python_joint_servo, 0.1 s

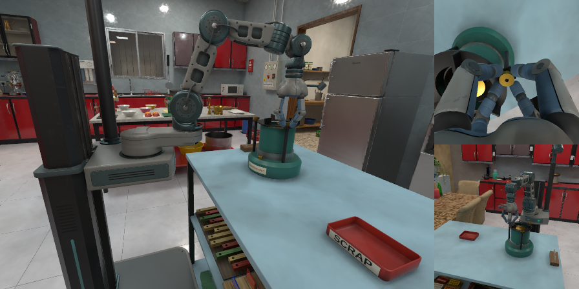R joints 6 12 13 93 0 75 157, 585 -129 235, 0 0 -100, -99 -10 0, 24, tips 0 -22 158, 23 0 157, 0 21 158, -21 0 157. Torso joints 578. Base. Camera 72 -758 374, 33 90 -29, 94 -34 2
arm.servo_j([0.098, 0.208, 0.219, 1.621, -0.005, 1.304, 2.736])
arm.gripper.move(0.024)
arm.move_thumb(0.000, -0.022, 0.158)
arm.move_index(0.023, 0.000, 0.157)
arm.move_middle(0.000, 0.021, 0.158)
arm.move_ring(-0.021, 0.000, 0.157)
torso.move(0.578)
base.move(0.000, 0.000, 0.000)

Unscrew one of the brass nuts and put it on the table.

arm.servo_j([0.101, 0.204, 0.219, 1.622, -0.005, 1.303, 2.717])
arm.gripper.move(0.006)
arm.move_thumb(0.000, -0.011, 0.152)
arm.move_index(0.006, 0.000, 0.150)
arm.move_middle(0.000, 0.007, 0.150)
arm.move_ring(-0.007, 0.000, 0.150)
